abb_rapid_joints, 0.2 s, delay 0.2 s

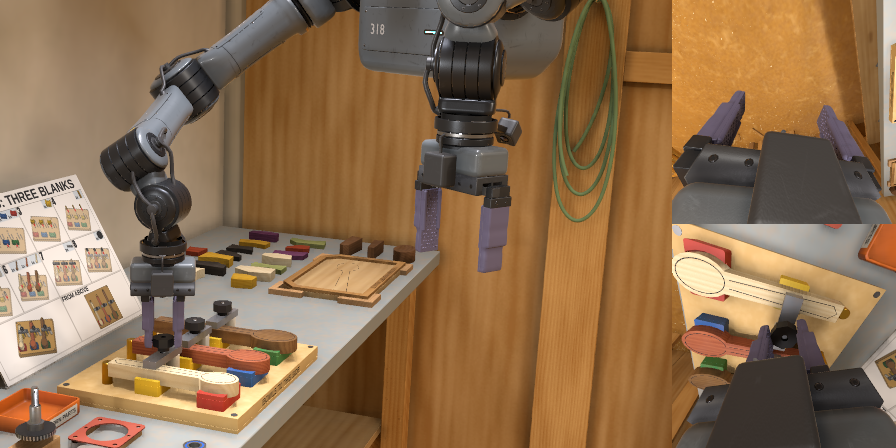R joints 48 24 -76 77 -75 -35 72, 439 -122 958, 0 0 -100, 88 -48 0, 33. L joints -35 111 16 133 -63 -1 142, 317 378 1194, 0 0 -100, 0 -100 0, 94. Torso joints 756. Base. Camera 1069 1159 1456, -58 -78 -22, -81 59 4
T_ROB_R: MoveAbsJ [48.0,23.9,-75.6,77.1,-74.9,-35.3,71.9], vmax, fine, tool0;
T_ROB_R: g_MoveTo 32.7;
T_ROB_L: MoveAbsJ [-34.8,111.0,16.0,132.9,-63.4,-0.8,141.9], vmax, fine, tool0;
T_ROB_L: g_MoveTo 94.0;
Set_torso [756.2];
Set_base [0.0,0.0,0.0];

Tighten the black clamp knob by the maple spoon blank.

T_ROB_R: MoveAbsJ [45.7,23.7,-71.8,76.9,-76.1,-37.8,121.3], vmax, fine, tool0;
T_ROB_R: g_MoveTo 0.0;
T_ROB_L: MoveAbsJ [-35.0,111.0,16.0,132.8,-63.3,-0.9,141.9], vmax, fine, tool0;
Set_base [-0.1,-0.1,0.0];
